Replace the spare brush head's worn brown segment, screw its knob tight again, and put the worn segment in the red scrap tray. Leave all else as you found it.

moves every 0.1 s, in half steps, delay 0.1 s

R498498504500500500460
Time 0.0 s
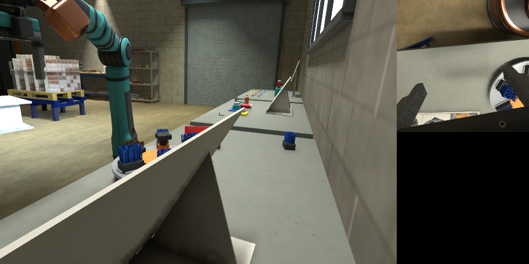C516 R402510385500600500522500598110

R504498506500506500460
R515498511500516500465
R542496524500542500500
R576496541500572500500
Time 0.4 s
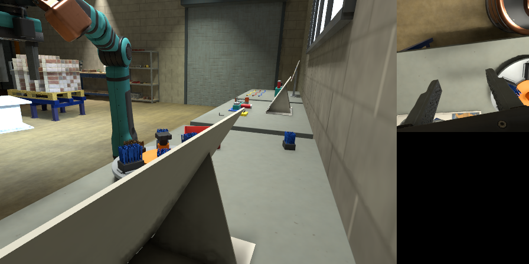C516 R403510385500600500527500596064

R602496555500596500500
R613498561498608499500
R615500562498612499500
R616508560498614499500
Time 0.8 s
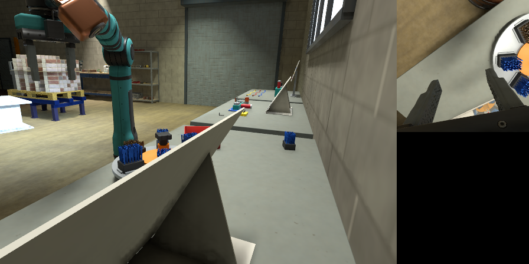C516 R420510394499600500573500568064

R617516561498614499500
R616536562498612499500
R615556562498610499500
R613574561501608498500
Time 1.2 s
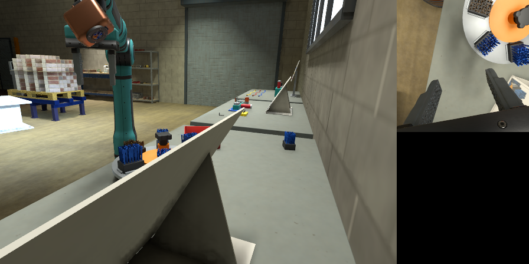C516 R440514403499600500600501508064

R612584558501608498500
R609586559501608498500
R609584559498608499500
R607578558498604499500
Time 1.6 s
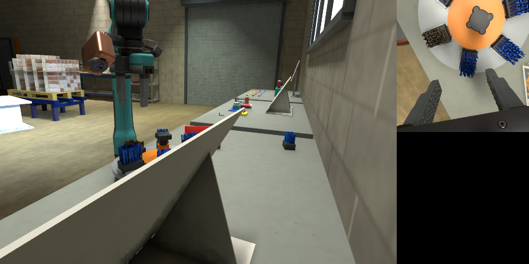C516 R459529413499600500585501447064

R588560547498586499500
R560538533501558498500
R529518518501530498500
R512506508
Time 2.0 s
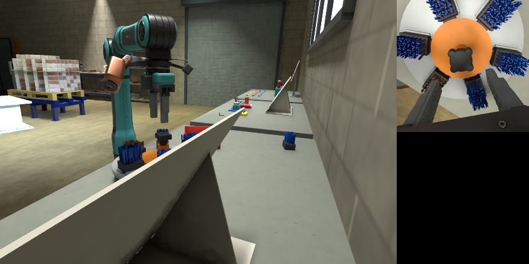C516 R473539420499600500551500414064

hold
hold
R498496504500500500500
hold
hold
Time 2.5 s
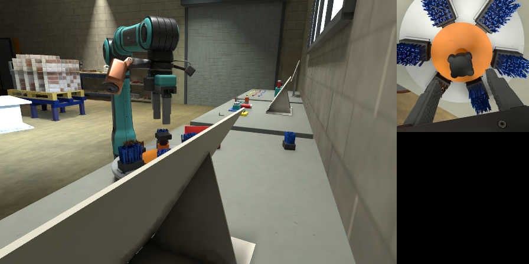C516 R474539420500600500549500413064

R502510505500508500500
R505526509500516500500
R505550509500516500500
R504566506
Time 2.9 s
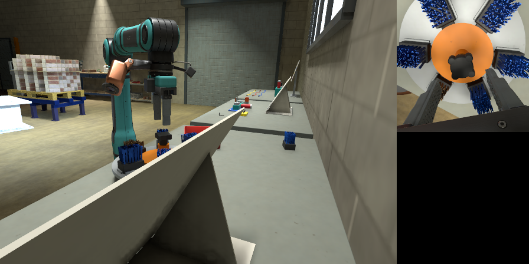C516 R475541421500600500545500411064

R500568504
R499560502
R498538504
R499522502
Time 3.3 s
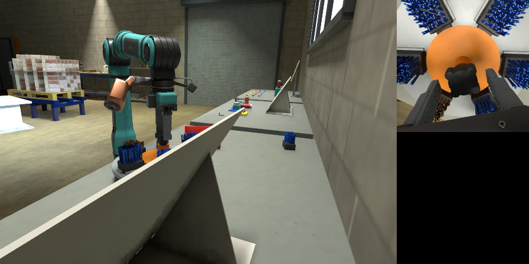C516 R475552421500600500541501409064

hold
hold
hold
R496498503500500500463
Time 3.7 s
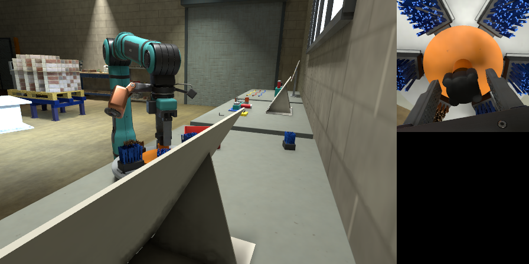C516 R475555421500600500541501409064

hold
hold
hold
hold
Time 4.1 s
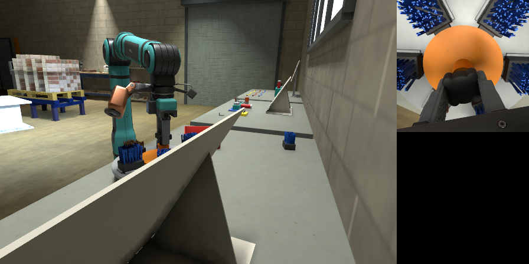C516 R475555421500600500541501409038

hold
R498498504500476500500
R499498502500450500500
R499498502500414500500
R498498504500388500500
R498498504500372500500
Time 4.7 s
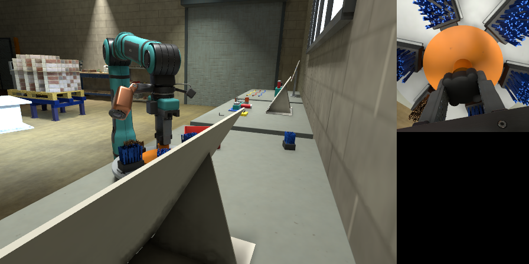C516 R475555421499600500562501421038

R498498504500368500500
R498498504501368498500
R498498504501368498500
R496498503501368498500
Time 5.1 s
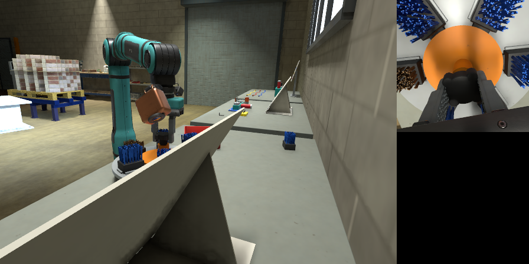C516 R475555421499600500599501486038

R496498503501366498500
R496498503501366498500
R496498503502366501500
R496498503502368501500
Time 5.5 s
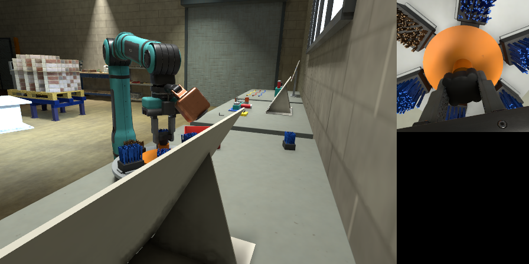C516 R476555421500600499580501560038

R496498503502368501500
R496498503502368501500
R496498503502368501500
R496498503502366501500
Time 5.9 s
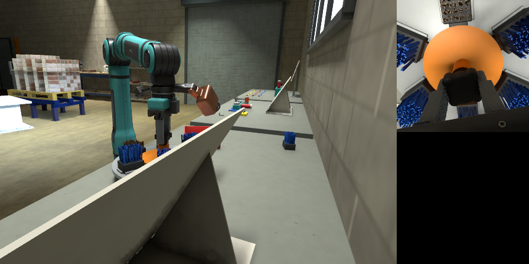C516 R476555421500600499514501599038

R496498503502366501500
R496498503502366501500
R496498503502370501500
R496498503502388501500
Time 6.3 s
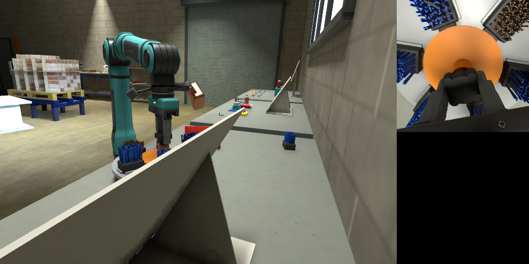C516 R476555421501600500439501579038

R497498501501410503500
R497498501499440502500
R497498501499466502524
hold
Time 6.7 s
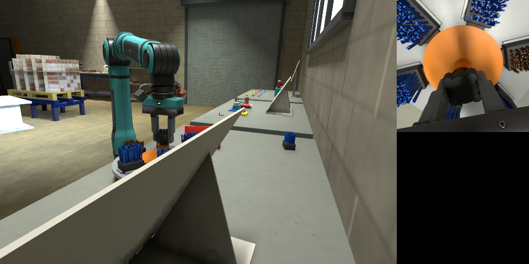C516 R476555422501600500407501536038

hold
R498496504500498500500
R498496504500504500500
R498496504500530500500
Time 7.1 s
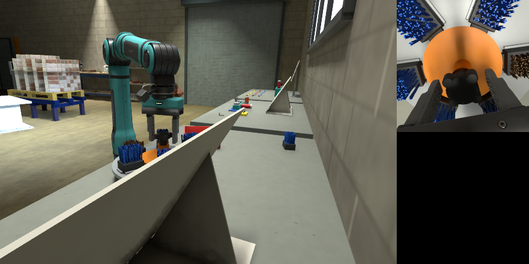C516 R475555421500600500404500527062

R499498502500562500500
R499498502500598500500
R499498502500622500500
R497498501500636500500
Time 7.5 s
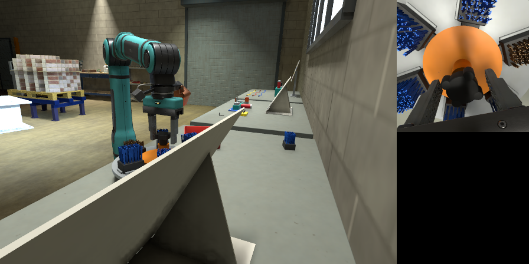C516 R475555422500600500411500546062

R497498501500640500500
R497498501498640499500
R498496504498640499500
R498496504498640499500
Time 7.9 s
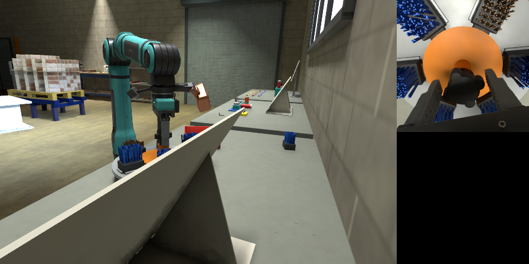C516 R475555421500600501480499598062

R498496504498640499500
R499498502498640499500
R499498502498640499500
R499498502500640500500
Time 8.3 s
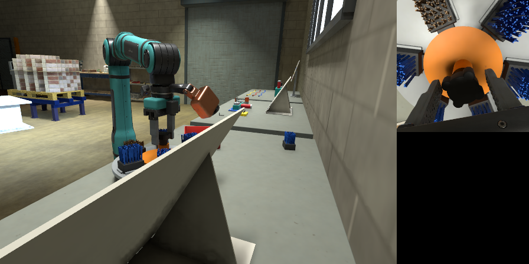C516 R475555421500600500559500581062

R499498502500642500500
R499498502499642502500
R498498504499640502500
R498496504499640502500
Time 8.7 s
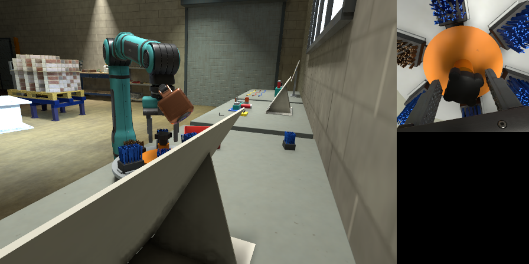C516 R475555421500600501598500520062

R498496504499640502500
R499498502499640502500
R499498502499640502500
R499498502500640500500
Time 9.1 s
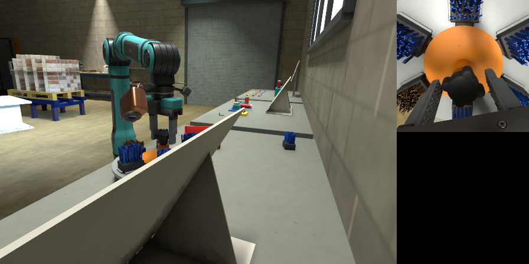C516 R475555422500600500574500433062

R499498502500638500500
R499498502500624500500
R499498502500604500500
R499498502500568500500
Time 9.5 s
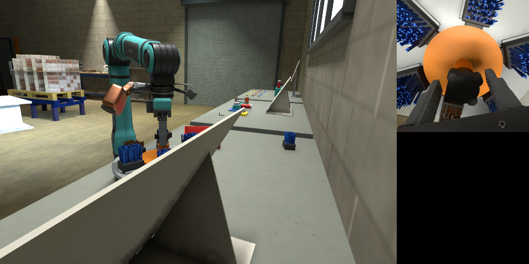C516 R475555421500600500503500400062

hold
hold
R496496503502500501465
hold
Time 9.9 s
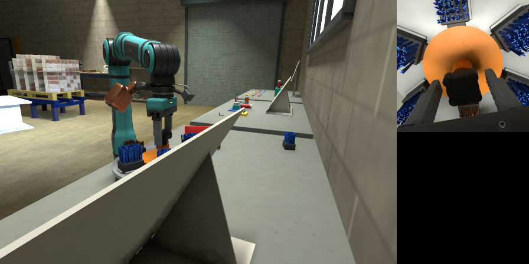C516 R475555421500600500473500404062

hold
R499498502
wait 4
R498496504
hold
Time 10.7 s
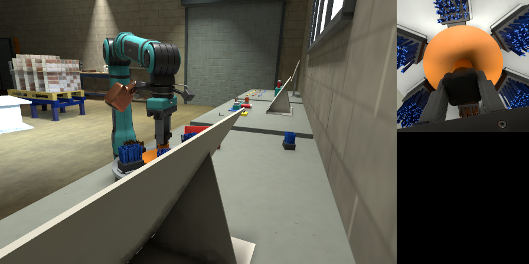C516 R475555421500600501473501404038

R497496505
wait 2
R496496505500472500500
R496496505500442500500
R496496505500404500500
R497496505500380500500
R497496505500364500500
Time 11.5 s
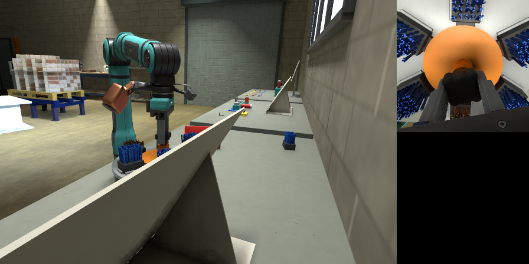C516 R475555421500600500500500400038

R497496505500358500500
R497496505501358498500
R497496505501358498500
R497496505501358498500
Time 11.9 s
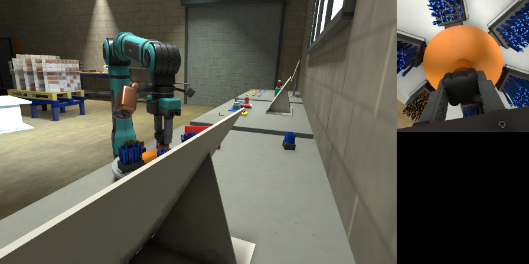C516 R475555421499600500573500431038

R497496505501358498500
R497496505501358498500
R496496505501358498500
R496496505500358500500
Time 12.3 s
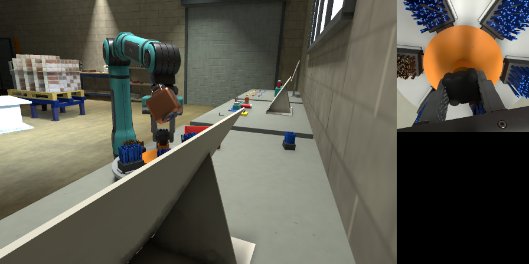C516 R475555421500600499600500507038

R496496505502358501500
R496496505502358501500
R496496505502358501500
R496496505502358501500
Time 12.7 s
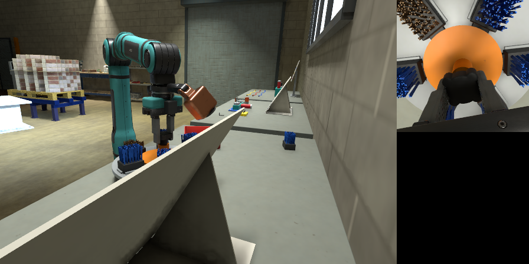C516 R476555421500600499562501579038

R496496505502358501500
R496496505502358501500
R496496505502358501500
R496496505502358501500
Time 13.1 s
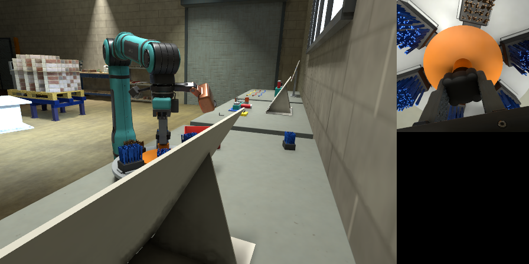C516 R476555421501600499483501599038

R496496505502362501500
R496496505499376502500
R496496505499398502500
R496496505499430502500
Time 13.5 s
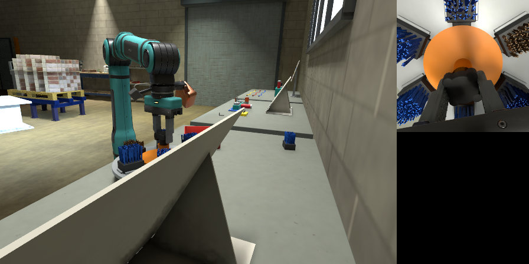C516 R476555421501600500417501556038

R496496505499460502524
hold
hold
R500498500500498500500
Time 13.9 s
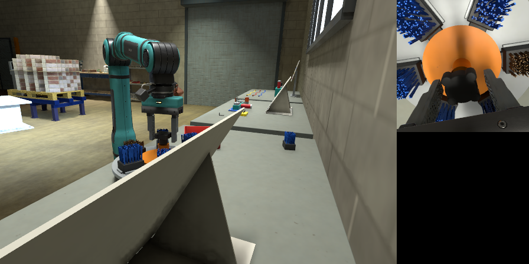C516 R475554422500600500404500527062

R500498500500504500500
R499498502500530500500
R499498502500562500500
R499498502500598500500
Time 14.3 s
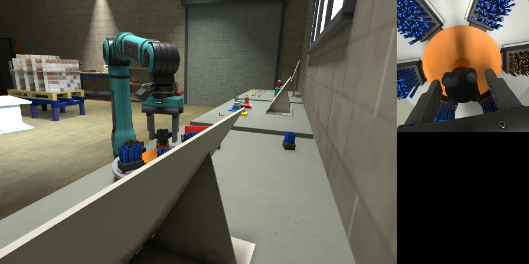C516 R475555422500600500405500531062

R499496502500622500500
R496496503500634500500
R496496503500640500500
R496498503498640499500
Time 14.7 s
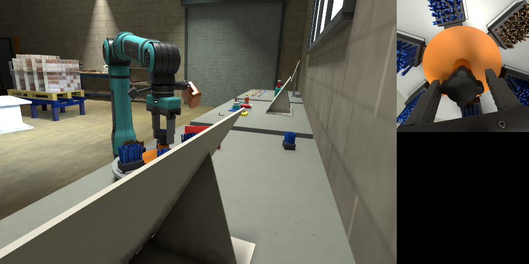C516 R475555422500600500442500582062

R499498502498640499500
R499498502498640499500
R499498502498640499500
R499498502498642499500
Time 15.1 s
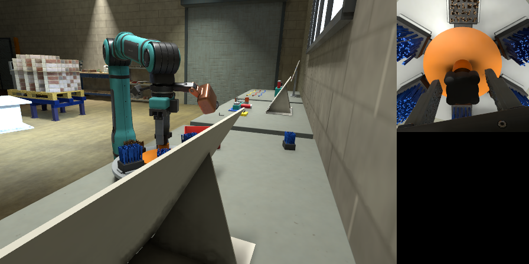C516 R475555422500600500522500598062

R498498504498642499500
R498496504500640500500
R498496504500640500500
R499498502499640502500
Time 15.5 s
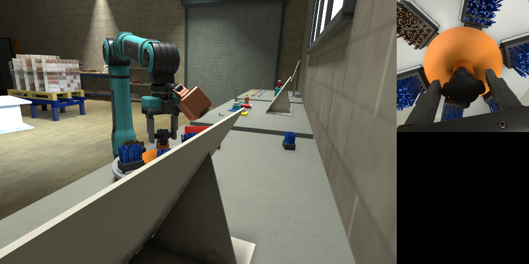C516 R475555422500600500587500549062

R499498502499640502500
R499498502499640502500
R499498502499640502500
R499498502499640502500
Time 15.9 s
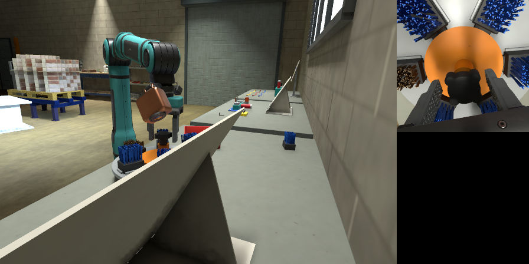C516 R475555422500600500595500469062

R499498502500640500500
R498496504500642500500
R498496504500638500500
R499498502499624502500
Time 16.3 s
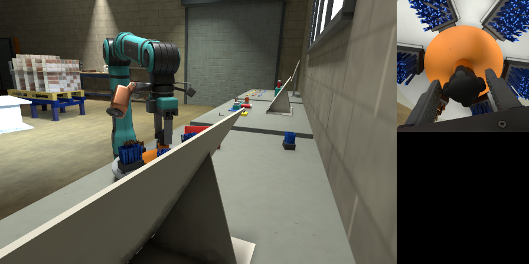C516 R475555422500600500541500409062

R499498502499604502500
R499498502500566500500
R497498501500534500500
R497498501
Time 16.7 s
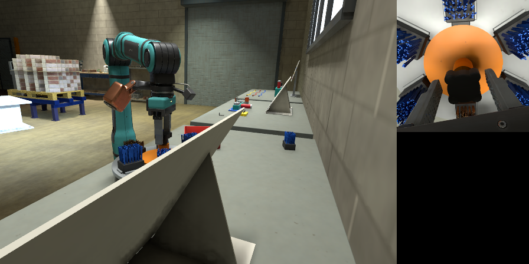C516 R475555422500600500477500403062

R499498502502502501465
hold
hold
hold
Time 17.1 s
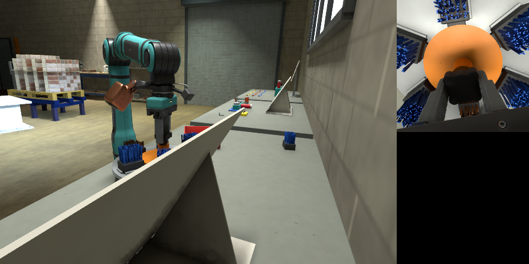C516 R475555422500600500473500404039

hold
hold
R498496504500470500500
R498496504500440500500
R498496504501402498500
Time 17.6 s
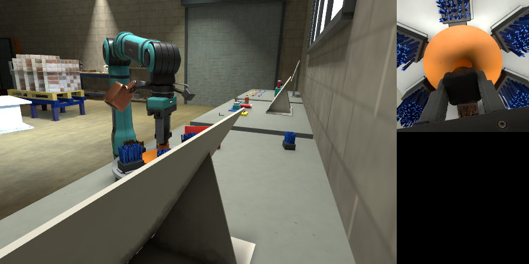C516 R475555421499600500480500402038

R497496505501380498500
R497496505501364498500
R497496505501360498500
R497496505501358498500
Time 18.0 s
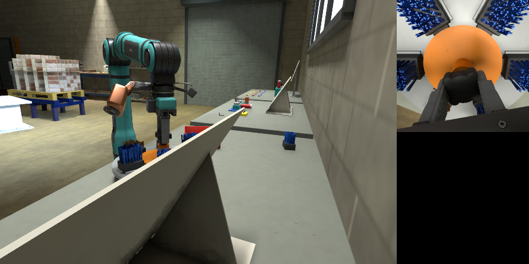C516 R475555421500600500548500412038

R497496505500358500500
R497496505500358500500
R497496505502358501500
R497496505502358501500
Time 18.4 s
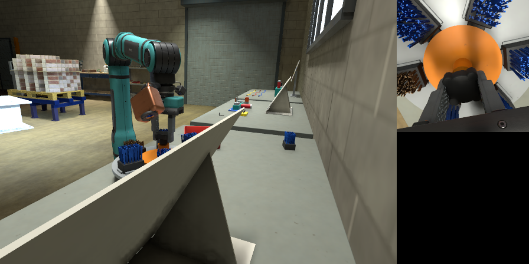C516 R475554421500600499597500476038

R497496505502358501500
R497496505502358501500
R496496505502358501500
R496496505502356501500
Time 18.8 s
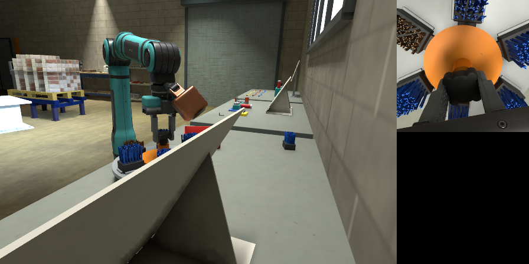C516 R476554421500600499583500556038

R496496505502356501500
R496496505502358501500
R496496505502358501500
R496496505502358501500
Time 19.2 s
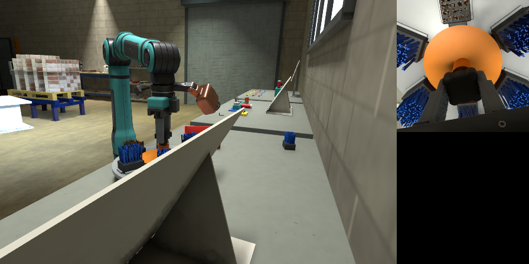C516 R476554421501600499514500599038

R496496505499358502500
R496496505499358502500
R496496505499360502500
R496496505499376502500
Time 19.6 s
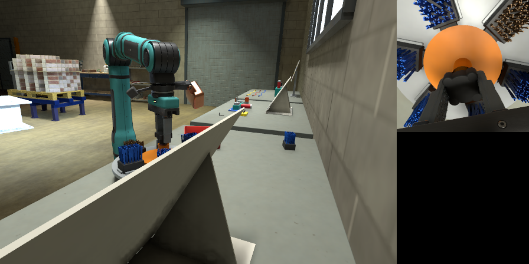C516 R476554422501600500436501577038

R496496505499398502500
R496496505500432500500
R496496503500460500524
hold
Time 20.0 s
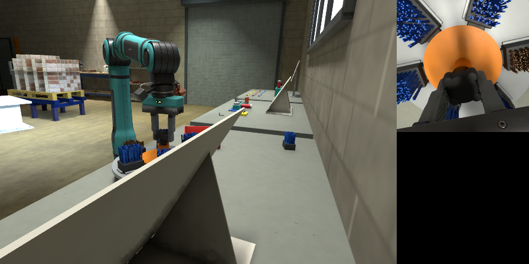C516 R476554422501600500405501531038

hold
R499498502499498502500
R499498502499504502500
R498498504500530500500
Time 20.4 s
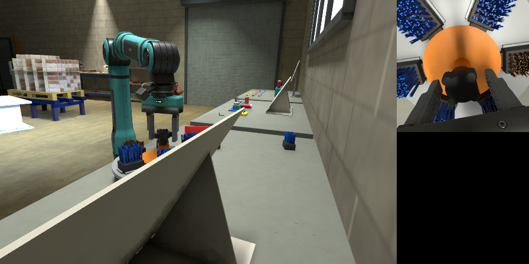C516 R475554422500600500404500527062

R496498503500562500500
R497498501500598500500
R499498502500620500500
R499498502498634499500
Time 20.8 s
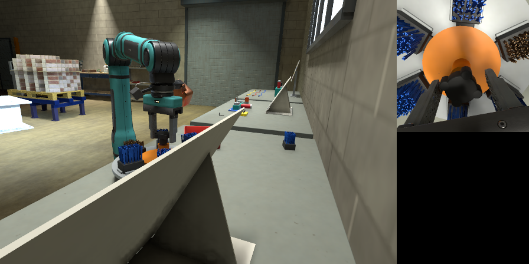C516 R475554422500600500421500561062

R498498504498640499500
R498496504498640499500
R499496502498640499500
R499498502498640499500
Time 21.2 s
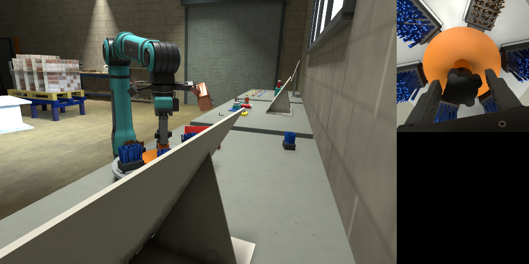C516 R475554422500600500491500600062

R499498502498642499500
R498498504500642500500
R498496504500640500500
R497498501500640500500
